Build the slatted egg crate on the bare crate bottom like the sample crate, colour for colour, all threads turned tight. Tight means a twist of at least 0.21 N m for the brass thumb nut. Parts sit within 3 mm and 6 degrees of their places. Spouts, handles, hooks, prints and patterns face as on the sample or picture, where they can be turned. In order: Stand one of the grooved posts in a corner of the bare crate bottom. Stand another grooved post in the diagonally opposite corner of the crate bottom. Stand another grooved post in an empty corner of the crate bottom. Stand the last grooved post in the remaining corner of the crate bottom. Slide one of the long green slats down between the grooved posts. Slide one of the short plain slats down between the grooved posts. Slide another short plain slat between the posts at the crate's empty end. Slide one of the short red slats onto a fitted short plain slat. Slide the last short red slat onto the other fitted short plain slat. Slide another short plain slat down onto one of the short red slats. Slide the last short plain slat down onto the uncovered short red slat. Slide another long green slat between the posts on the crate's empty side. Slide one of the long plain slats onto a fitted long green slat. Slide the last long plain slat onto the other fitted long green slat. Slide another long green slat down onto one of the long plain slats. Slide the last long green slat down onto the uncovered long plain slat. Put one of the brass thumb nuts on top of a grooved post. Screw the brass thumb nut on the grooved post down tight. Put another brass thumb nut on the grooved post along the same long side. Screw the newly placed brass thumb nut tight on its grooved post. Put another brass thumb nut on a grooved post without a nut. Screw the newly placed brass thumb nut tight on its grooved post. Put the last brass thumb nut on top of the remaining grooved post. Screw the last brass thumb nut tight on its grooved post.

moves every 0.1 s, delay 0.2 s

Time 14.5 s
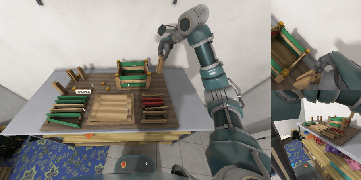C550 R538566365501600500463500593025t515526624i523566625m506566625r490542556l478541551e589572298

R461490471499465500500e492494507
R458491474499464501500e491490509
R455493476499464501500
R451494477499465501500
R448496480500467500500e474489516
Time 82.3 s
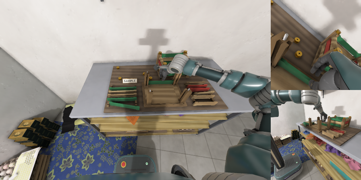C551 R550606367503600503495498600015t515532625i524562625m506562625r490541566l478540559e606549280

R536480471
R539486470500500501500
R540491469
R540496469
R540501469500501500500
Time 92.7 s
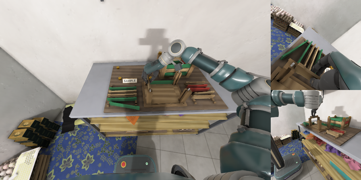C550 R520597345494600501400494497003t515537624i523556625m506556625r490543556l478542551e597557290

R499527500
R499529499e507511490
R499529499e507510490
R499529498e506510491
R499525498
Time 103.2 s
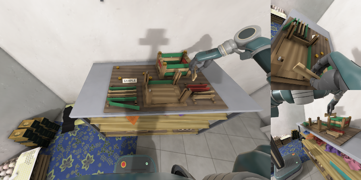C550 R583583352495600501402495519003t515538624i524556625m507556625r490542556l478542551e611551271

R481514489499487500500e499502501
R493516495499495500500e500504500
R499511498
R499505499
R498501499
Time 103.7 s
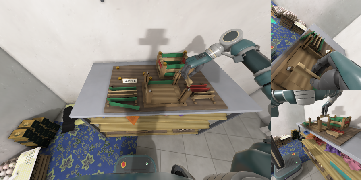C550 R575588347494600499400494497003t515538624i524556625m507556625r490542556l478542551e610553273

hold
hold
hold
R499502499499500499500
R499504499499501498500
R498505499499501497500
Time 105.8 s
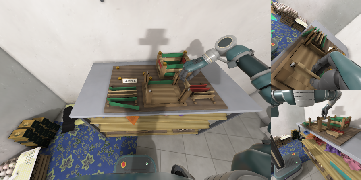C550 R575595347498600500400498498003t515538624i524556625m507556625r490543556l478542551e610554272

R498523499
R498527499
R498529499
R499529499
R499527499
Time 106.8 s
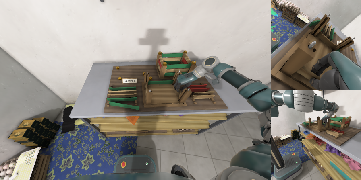C550 R575620347499600500400499498003t515537624i524556625m506556625r490543556l478542551e610561271

hold
hold
Rt502510497i499495498m499494497
Rt501503499i500498499m500498499
Rt500499500i500501500m500501500
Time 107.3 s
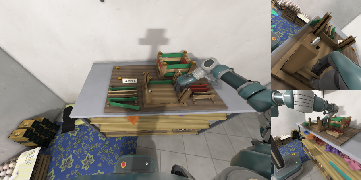C550 R575621347499600501400499498004t515537624i524556625m506556625r490543556l478542551e610561271

R498501499t500499500i500502500
Rt500499500i500502500m500502500
Rt500498500i500503500m500503500
Rt500496500i500503500m500504500
Rt500497500i500503500m500504500r500499501l500499501
Ri500502500r500497503l501497503
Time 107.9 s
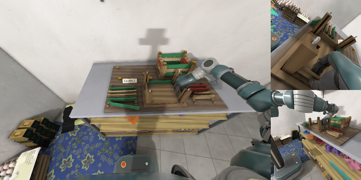C550 R575621346499600500400499498011t515534624i524559625m506559625r490543556l478542551e610561271

Ri500502500r500498506l500499504
Rr500499504l500499503
Rr500500503l501500506
R499499499r500500502l501499504
R499493499r500500502l501500504
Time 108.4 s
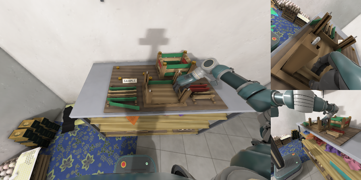C550 R575621346499600500400499498015t515532624i524562625m506562625r490540561l478540555e610561271

R498486499r500500502l500500502
R498477498r500500502
R500470499499502500500r500500502
R508469503499510500500r500500502
R517474506500520500500
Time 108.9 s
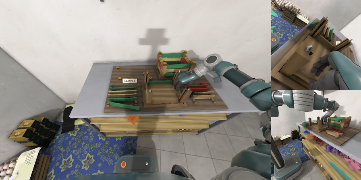C550 R575612347499600500400499499015t515532624i524562625m506562625r490540565l478539560e611559270

R525486508500529500500
R530496510500534500500
R530503511500536501500
R529505511500536501500
R528507510500536500500
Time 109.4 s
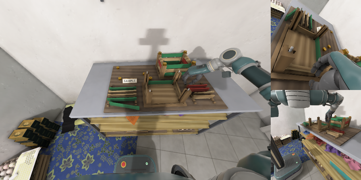C550 R589605352498600501413498550015t515532624i524562625m506562625r490540566l479539560e615556261

R527508510500536500500
R526510510501536500500
R525513509501535500500
R522515508500532500500e501500496
R517516506500527500500e500501501
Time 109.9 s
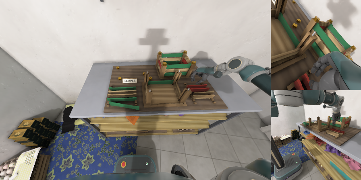C550 R605610359499600503463497593015t515532624i524562625m506562625r490540566l479539560e618555253

R511516504500521499500e500501502
R505515501500515499500
R500508500500508500500
hold
R496501498500500500500
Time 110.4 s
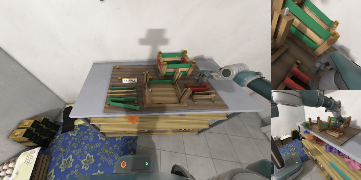C550 R612616361501600504497496600015t515532624i524562625m506562625r490540566l479539560e618554253

hold
R496501498
R496506499
R496511499
R496514499
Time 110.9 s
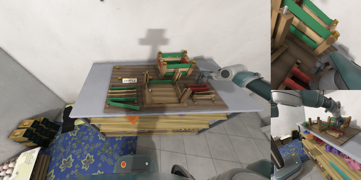C550 R612617361501600504497496600015t515532624i524562625m506562625r490540566l479539560e618554253

R496515498
R496513498
R496510498
R496506498
hold
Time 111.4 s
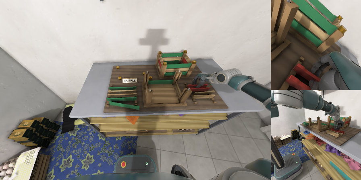C550 R611624361500600504497496600015t515532624i524562625m506562625r490540566l479539560e617555255

hold
Rt500502500i500498500m500497500
R497500497t500504500i500496500m500495500
Rm500495500
Rt500504500i500496500m500495500
Rt500504500i500496500m500495500
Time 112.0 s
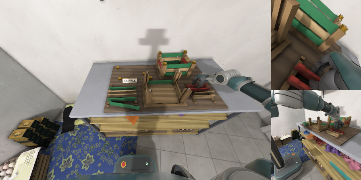C550 R612625361501600504497496600010t515535624i524560625m506559625r490540566l479539560e617555254

Rt500502500i500496500m500499500
Rt500499500m500500499
Rt500506498i499498499m499496498
R496500498t501512496i498497498m499493497r500500497l500500497
R496498498t502516495i498495498m499492497l501500497
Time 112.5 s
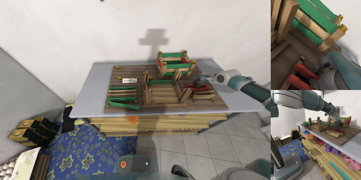C550 R612624361500600504497496600006t515535625i524556626m507557626r490540566l479539560e617555254

R496492498r500500497
R496485498500499500500i499494498r500500497l501501497
R495474498500496500500t501513495m500492496
R493465498499492500500r500500497
R486457497500487500500r500501497l500500498
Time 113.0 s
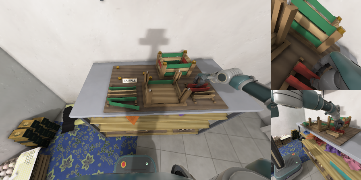C550 R611620361500600504496496600003t515538624i523556625m506556626r490540562l479540556e618554253

R477455495500482500500
R467457493500480500500
R460462493500479500500r500501498l500501498
R455469492500477500500
R452474492499477500500
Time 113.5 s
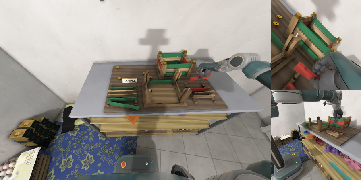C550 R601597359499600505467495594003t515538624i523556625m507555625r490541558l479540553e618551254

R449479491499477500500r499501499l500501499e497497512
R448483491500476501500
R448487490500476501500
R448490490499476500500
R447492490500477500500
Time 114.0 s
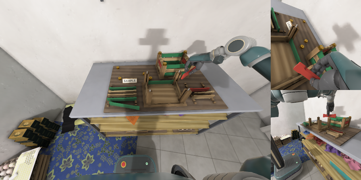C550 R576585355497600504430495572003t515538624i523556625m507555625r490542556l478542551e615551262

R446494491500477501500
R445497490499477501500e490502520
R445499490499477500500e489501520
R446502490500478500500
R447505490500479501500
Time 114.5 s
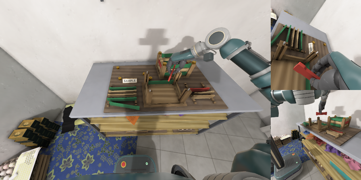C550 R547582350495600502407495535003t515538624i523556625m507555625r490542556l478542551e608551277

R451509491500482501500
R459512493500485500500
R471514494500489500500
R483514496500493500500
R492509498
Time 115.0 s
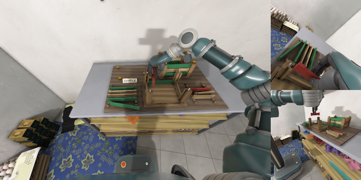C550 R523585346495600500400495502003t515538624i523556625m507555625r490542556l478542551e598554290

R497504499500499501500
hold
hold
R498502499499499498500e506498494
R498503499
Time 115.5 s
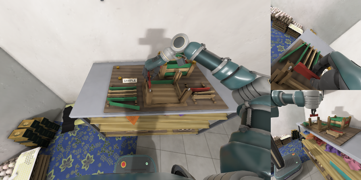C550 R520589345494600500400494497003t515538624i523556625m507555625r490542556l478542551e597555290

R498504499499498498500
R499504500499498498500t500513496r500501499
R498505500
R498505500
R498506499
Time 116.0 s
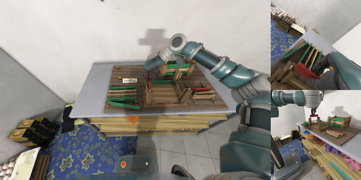C550 R520590345497600498400497494003t515537624i523556625m507555625r490543556l478542551e595554292

R499505500
R499506499501500499500
R498506499502500500500
R498504498502500500500
hold
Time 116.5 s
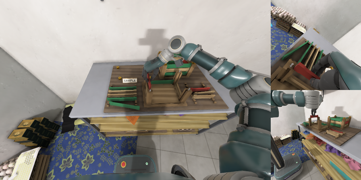C550 R520593345497600499400497494003t515537624i523556625m507555625r490543556l478542551e596556292

hold
hold
R498508499500500498500
R498516499500500497500
R498523499
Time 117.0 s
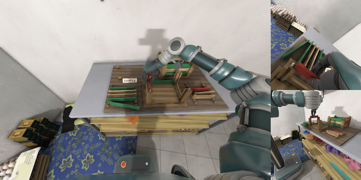C550 R520593345497600500400497494003t515537624i523556625m507555625r490543556l478542551e596556291

R499526499
R499527499
R499524499
R499519499e508506490
R499513499
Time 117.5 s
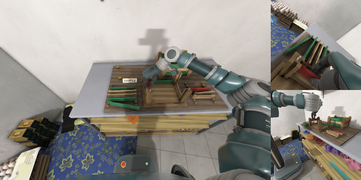C550 R520606345500600500400500494003t515537624i523556625m507555625r490543556l478542551e596561291

R499507499
hold
hold
Rt500507498i500497499m500496498
Rt501500500i500500501m500499500
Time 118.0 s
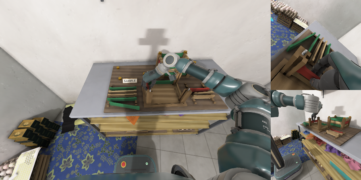C550 R520611345499600500400499494004t515537624i524556625m507555625r490543556l478542551e596562291

Rt500499500i500501500m500501500
Rt500499500i500502500m500502500
Rt500498499i500502499m500503499
Rt500498500i500503500m500503500
Rt500496500i500504500m500504500
R498500499i500503500r500499502l500500502
Rt500498500r500498506l501498505
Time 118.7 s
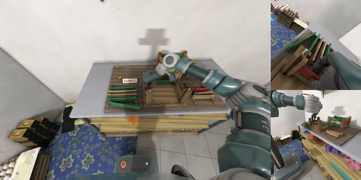C550 R520611345500600500400500494010t515534624i524559625m507559625r490543556l478542551e596563290

Rm500501500r500499505l500498503
Rr501497504l501498505
Rr500498504l500500503
R499496499
R499489499r500500502l500500502
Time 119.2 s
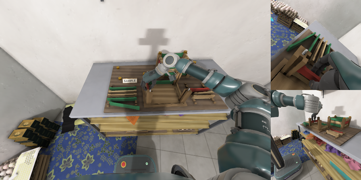C550 R520611345500600500400500494015t515532624i524562625m507562625r490540562l478540556e596563290

R504482499500503499500r500501502
R512476500500507500500
R526477501500513500500
R540482503500518500500l501499501
R549488503500522500500e532492458
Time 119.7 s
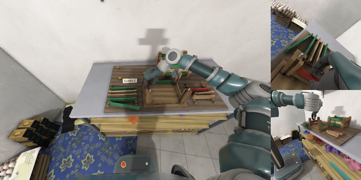C550 R524603345500600500400500501015t515532624i524562625m507562625r490540565l478540559e600559287

R552493503500524501500e530491456
R552496503500525500500
R552499504500526500500
R551501504500526500500
R551502503500526500500
